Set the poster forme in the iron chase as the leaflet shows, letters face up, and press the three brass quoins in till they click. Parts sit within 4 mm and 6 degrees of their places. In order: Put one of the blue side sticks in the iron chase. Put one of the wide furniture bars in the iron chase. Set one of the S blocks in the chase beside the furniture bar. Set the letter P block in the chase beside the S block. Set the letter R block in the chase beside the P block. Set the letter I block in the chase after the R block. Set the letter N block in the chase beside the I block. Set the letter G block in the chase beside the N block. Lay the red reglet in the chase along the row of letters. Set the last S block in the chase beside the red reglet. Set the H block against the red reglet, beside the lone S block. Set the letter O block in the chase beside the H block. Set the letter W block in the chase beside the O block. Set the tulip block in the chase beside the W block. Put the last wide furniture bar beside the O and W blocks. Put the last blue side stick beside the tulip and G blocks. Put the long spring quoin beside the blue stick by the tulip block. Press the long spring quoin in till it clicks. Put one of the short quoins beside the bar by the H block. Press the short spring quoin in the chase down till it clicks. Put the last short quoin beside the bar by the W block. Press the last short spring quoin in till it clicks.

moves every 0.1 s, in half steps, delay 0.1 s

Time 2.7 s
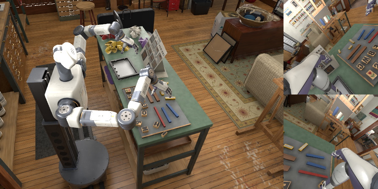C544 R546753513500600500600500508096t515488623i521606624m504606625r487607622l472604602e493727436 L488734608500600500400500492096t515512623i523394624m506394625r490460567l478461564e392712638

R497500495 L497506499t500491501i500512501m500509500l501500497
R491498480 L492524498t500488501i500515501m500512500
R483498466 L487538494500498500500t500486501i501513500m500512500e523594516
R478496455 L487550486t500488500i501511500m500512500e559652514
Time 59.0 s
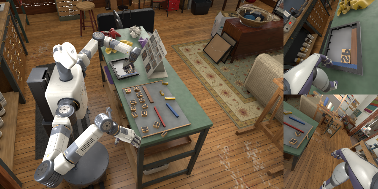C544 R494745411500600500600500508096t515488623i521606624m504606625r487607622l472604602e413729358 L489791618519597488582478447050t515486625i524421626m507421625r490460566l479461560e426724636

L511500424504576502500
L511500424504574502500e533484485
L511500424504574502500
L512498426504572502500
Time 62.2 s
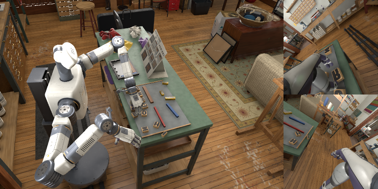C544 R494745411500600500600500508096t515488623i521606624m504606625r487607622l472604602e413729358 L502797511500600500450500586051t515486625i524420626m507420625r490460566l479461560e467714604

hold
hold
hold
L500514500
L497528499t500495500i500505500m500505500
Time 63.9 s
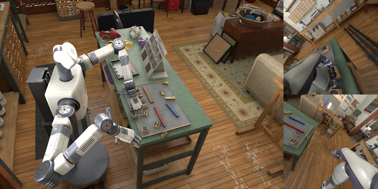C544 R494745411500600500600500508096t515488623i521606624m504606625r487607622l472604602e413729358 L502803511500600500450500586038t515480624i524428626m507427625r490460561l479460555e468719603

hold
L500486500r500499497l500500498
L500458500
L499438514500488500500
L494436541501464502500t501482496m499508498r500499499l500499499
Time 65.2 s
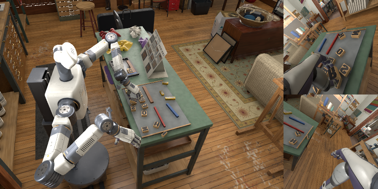C544 R494745411500600500600500508096t515488623i521606624m504606625r487607622l472604602e413729358 L498790541498600499401498512037t515480624i524428626m506427625r490458556l478458551e451716621

L487502581502424503500
L488502583502424503500
L488502583501426502500
L488502583499426503500
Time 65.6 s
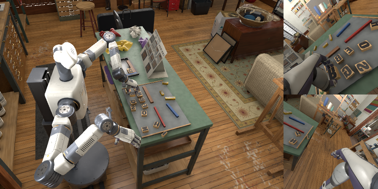C544 R494745411500600500600500508096t515488623i521606624m504606625r487607622l472604602e413729358 L495790557497600498408497460037t515480624i524428626m506427625r490458556l478458551e447718624

L487502581499426503500e482502513
L487502581500426504500
L487502581500424504500
L487502581499424503500
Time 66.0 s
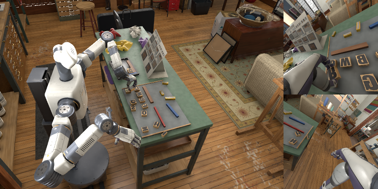C544 R494745411500600500600500508096t515488623i521606624m504606625r487607622l472604602e413729358 L493790573498600495440495420037t515480624i524428626m506427625r490458556l478458551e442719628

L486502584499424503500
L486502584499426503500
L487502581499426503500
L487502581498426501500e475504512
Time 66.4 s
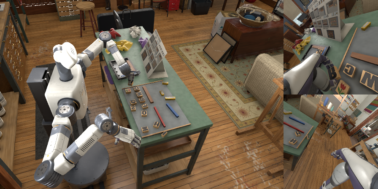C544 R494745411500600500600500508096t515488623i521606624m504606625r487607622l472604602e413729358 L490790590500600493489493401037t515480624i524428626m506427625r490458556l478458551e437722631

L486500580500426500500
L487500581500426500500
L486500580498426501500
L487500581498426501500
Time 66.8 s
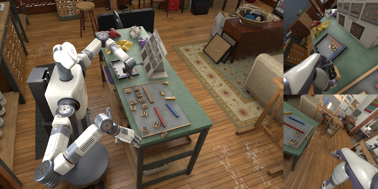C544 R494745411500600500600500508096t515488623i521606624m504606625r487607622l472604602e413729358 L488791607504600493540492409037t515480624i524428626m506427625r490458556l478458551e431723634

L487500581500426500500
L487500581499426498500
L488500579499426498500
L486500580499426498500
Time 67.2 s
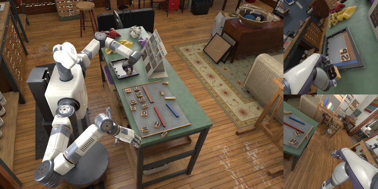C544 R494745411500600500600500508096t515488623i521606624m504606625r487607622l472604602e413729358 L485791623507600495580491441037t515480624i524428626m506427625r490458556l478458551e427725636

L488500579502428499500e490502503
L487500581502426499500e492500502
L489500580501426497500e492504502
L488500579501426497500e497508502
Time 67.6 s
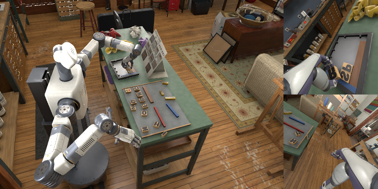C544 R494745411500600500600500508096t515488623i521606624m504606625r487607622l472604602e413729358 L483791639510600499599490489037t515480624i524428626m506427625r490458556l478458551e425726636

L488504574501432497500e503506501
L490514566502440499500e508506498
L493524548502456499500
L497534523502478499500
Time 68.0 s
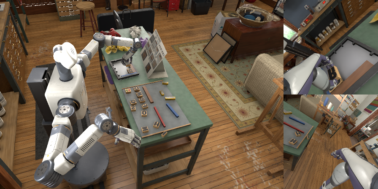C544 R494745411500600500600500508096t515488623i521606624m504606625r487607622l472604602e413729358 L481792654510599504593489534037t515480624i524428626m506427625r490458556l478458551e426728636

L498530508
L498516501
L500504500500500500500
hold
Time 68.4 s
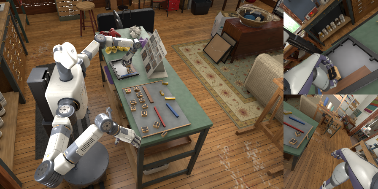C544 R494745411500600500600500508096t515488623i521606624m504606625r487607622l472604602e413729358 L480797656510599505591489540037t515480624i524428626m506427625r490458556l478458551e426729636

hold
L499504498497498499500
L497512499496496500500
L497524499
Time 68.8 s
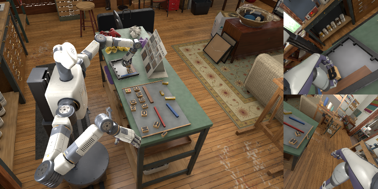C544 R494745411500600500600500508096t515488623i521606624m504606625r487607622l472604602e413729358 L480798656510599504590489541037t515480624i524428626m506427625r490458556l478458551e427729636

L500534500
L505530497
L509518495t501487497i499508498m500506498r500499500
L507508496t500496500i500503500m500502500
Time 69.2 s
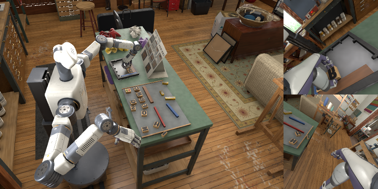C544 R494745411500600500600500508096t515488623i521606624m504606625r487607622l472604602e413729358 L481804655510599503590490542038t515480624i524428625m506427625r490458556l478458551e429731635

Lt500501500i500499500m500499500r500501500
L498500501501500495500t500503500i500496500m500497500r500501500
L498498501504500491500t500503500i500496500m500496500
L501498502505500493500i500497500
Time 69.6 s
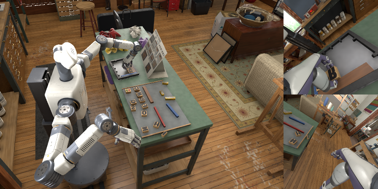C544 R494745411500600500600500508096t515488623i521606624m504606625r487607622l472604602e413729358 L481804655513599505590487542044t514483624i524424626m506424625r490458556l478458551e427731636

L505498501502500496500t500501500i500498500r500501502l500501501
Lr500502503l501503503
Lr500501506l501502505
hold
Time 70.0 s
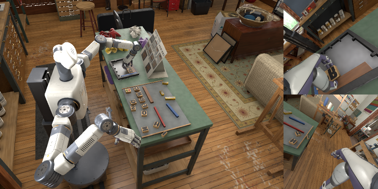C544 R494745411500600500600500508096t515488623i521606624m504606625r487607622l472604602e413729358 L482804655514599506590485542046t514484624i524423626m506423625r490460560l479461554e427731636

Ll500500503
Lr500500502
L500486500r500500502l500500502
L500460500r500500502
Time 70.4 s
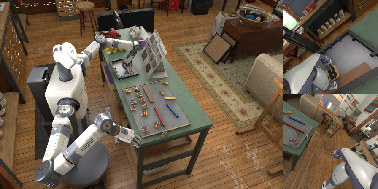C544 R494745411500600500600500508096t515488623i521606624m504606625r487607622l472604602e413729358 L482803655514599506590485542046t514484624i524423626m506423625r490460564l478461557e426731636

L508440482500512500500t501497500i500502500m500501500r500500502l501500502
L520438447500536500500t501491499i499505499m500504499r500499500l501500500
L531454415499556503500t500498500i500502500m500501500r500500501l500500501
L540478398499568503500t500493499i500504499m500504499r500500499l500500499e531482489
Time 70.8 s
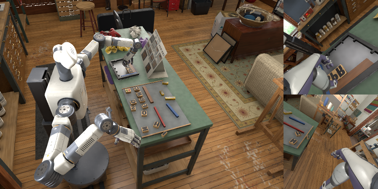C544 R494745411500600500600500508096t515488623i521606624m504606625r487607622l472604602e413729358 L485792646515599502596485522038t515478624i524426625m506425625r490459565l479461559e426727636

L545494391500572504500t500498500i500504500m500504500r500500501l500500501e541482483
L544500389500574504500r500500501e548482479
L544500389499576503500t500498501i500503501m500503501
L542500390499574503500t500501500i500499500m500499500
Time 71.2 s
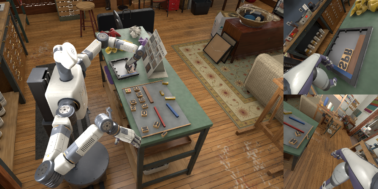C544 R494745411500600500600500508096t515488623i521606624m504606625r487607622l472604602e413729358 L494791624512599496595487471032t515476624i524430625m506429625r490460566l479461560e435724632

L542500390501572502500t500496500i500502500m500502500r500500499l500500499
L543500387501574502500t500498500i500503500m500504500r500501500l501500500
L545500386501574502500t500495500i500503500m500502500r500500499
L544500389501574502500t501489498i499506499m500505499r500500497l500500498e564482451
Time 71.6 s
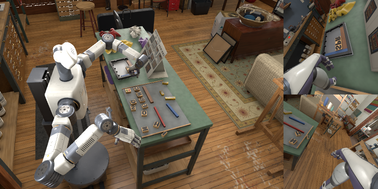C544 R494745411500600500600500508096t515488623i521606624m504606625r487607622l472604602e413729358 L503791601507599492568489427026t515473624i524433625m506432625r490460566l479461559e448722625

L544500389503574501500t500498500i500502500m500501500r500499500l499500500
L544498389503574501500t499503500i500499500r500500501l500500501
L543500387503574501500t499506501r500500502
L544500389502574499500
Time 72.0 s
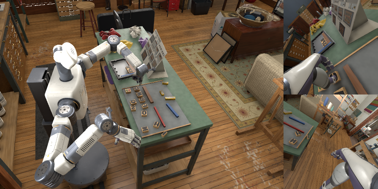C544 R494745411500600500600500508096t515488623i521606624m504606625r487607622l472604602e413729358 L511791578501600492523491403024t515472624i523433625m506433625r490460566l479461560e460719613

L543500387502574499500
L543498387502574499500
L542498385502574499500
L543500387502574499500e537488437
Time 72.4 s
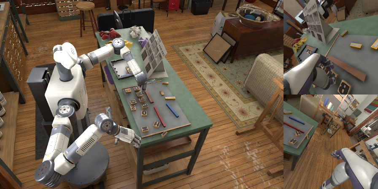C544 R494745411500600500600500508096t515488623i521606624m504606625r487607622l472604602e413729358 L520791555497600494471493405025t515473624i523433625m506433625r490460566l479461560e470718600

L544500389501572497500
L544498389501574497500
L541498388501574497500
L541500388501574497500
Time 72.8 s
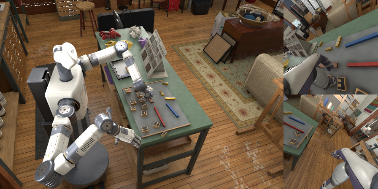C544 R494745411500600500600500508096t515488623i521606624m504606625r487607622l472604602e413729358 L528791533495600497427495432025t515473624i523433625m506433625r490460566l479461560e476717588

L543500387500574496500
L544500389498574497500
L544500389498574497500
L543500387498574497500
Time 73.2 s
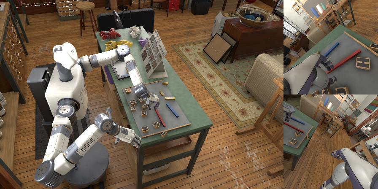C544 R494745411500600500600500508096t515488623i521606624m504606625r487607622l472604602e413729358 L537791510496600500403496477025t515473624i523433625m506433625r490460566l479461560e480718577

L544500389498572497500
L544498389498574497500
L544500389497574495500
L544500389497574495500
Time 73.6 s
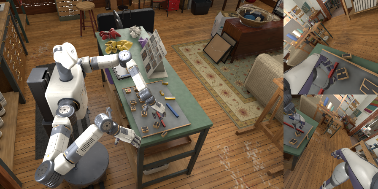C544 R494745411500600500600500508096t515488623i521606624m504606625r487607622l472604602e413729358 L545791487498600501404498529025t515473624i523433625m506433625r490460566l479461560e483723565

L542508397495568496500
Re500498500 L537520412496558498500e502570425
L528532440496540498500e499570438
L515540470497520499500e495554464
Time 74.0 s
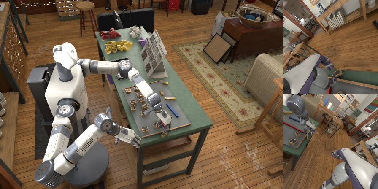C544 R494745411500600500600500508096t515488623i521606624m504606625r487607622l472604602e413729358 L552794468500600501424499565025t515473624i523433625m506433625r490460566l479461560e484735549

L507532496497506499500e498534489
L502518503
hold
hold
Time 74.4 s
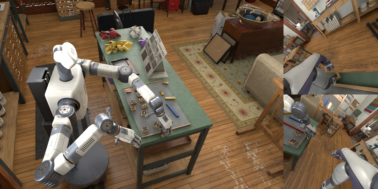C544 R494745411500600500600500508096t515488623i521606624m504606625r487607622l472604602e413729358 L553798468500600500426500567025t515473624i523433625m506433625r490460566l479461560e484740548

hold
L499510503
L498516504500502500500
L499516503
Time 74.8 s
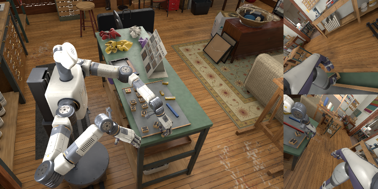C544 R494745411500600500600500508096t515488623i521606624m504606625r487607622l472604602e413729358 L553800468500600500426500567025t515473624i523433625m506433625r490460566l479461560e484741548

L501508502
hold
hold
L500500500
hold
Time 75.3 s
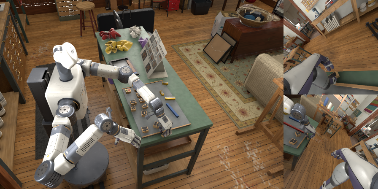C544 R494745411500600500600500508096t515488623i521606624m504606625r487607622l472604602e413729358 L553801468500600500426500568025t515473624i523433625m506433625r490460566l479461560e484741548

hold
L499508498
L499518498
L500522500
L502520503t500495500i500504500m500504500
L503514505
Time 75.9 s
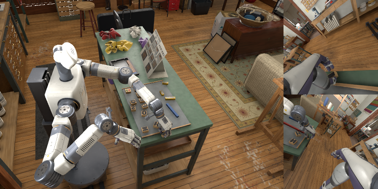C544 R494745411500600500600500508096t515488623i521606624m504606625r487607622l472604602e413729358 L553804468500600500427500568025t515473624i523433625m506433625r490460566l479461560e483743548

L503508505t500495500i500504500m500504500
Lt500496500i500504500m500504500
L501502502t500501500i500504500m500499500
Lt500495498i500502499m500502499l500500499
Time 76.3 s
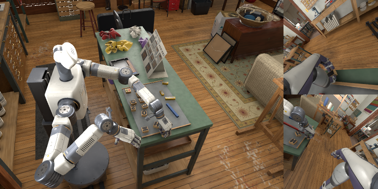C544 R494745411500600500600500508096t515488623i521606624m504606625r487607622l472604602e413729358 L553806469500600500427500568016t515469625i524437626m506438625r490460566l479461560e483744548

Lt501488496i499504498m500505498r500500497l500500497
Lt502482494i499506498m500507497l501500497
Lt502484495r500500497
Li499507498m499507497r500500497l501499497
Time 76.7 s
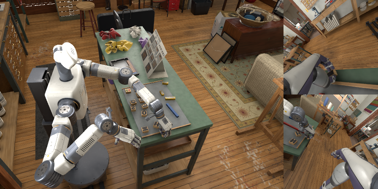C544 R494745411500600500600500508096t515488623i521606624m504606625r487607622l472604602e413729358 L553806469500600500426500568014t515467624i524438625m507438625r490460563l479461557e483744548

Lm499508497
L500500500r500500497l500500498
L500484500r500500497l500500498
L500458500
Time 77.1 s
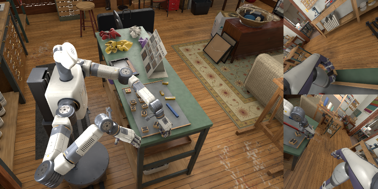C544 R494745411500600500600500508096t515488623i521606624m504606625r487607622l472604602e413729358 L553806469500600500427500568014t515467624i523438625m506438625r490460560l479460554e483744548

L495434515500488500500
L484424540501466502500m500507497r500499498l500499498e506450554
L473436564501446502500e502456575
L467464579500434500500e497466578
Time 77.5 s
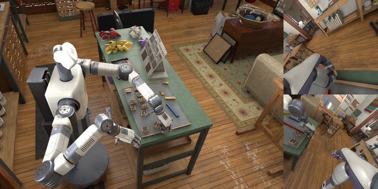C544 R494745411500600500600500508096t515488623i521606624m504606625r487607622l472604602e413728358 L551793474500600500417500556014t515467624i523438625m506438625r490459557l479459552e484735558

L465490587500428500500r499499499l500499499e495474568
L465500587501426502500e493480555
L465500587501424502500
L463502588501424502500r500498499
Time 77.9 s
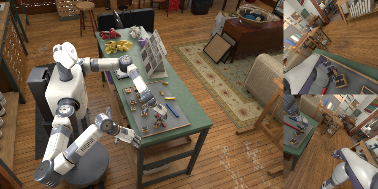C544 R494745411500600500600500508096t515488623i521606624m504606625r487607622l472604602e413729358 L544790491500600499401500510014t515467624i523438625m506438625r490458556l478458551e483730570

L463502591503424501500
L463502588503426501500
L465502587501426502500e494490522
L463502588502424503500e495492519
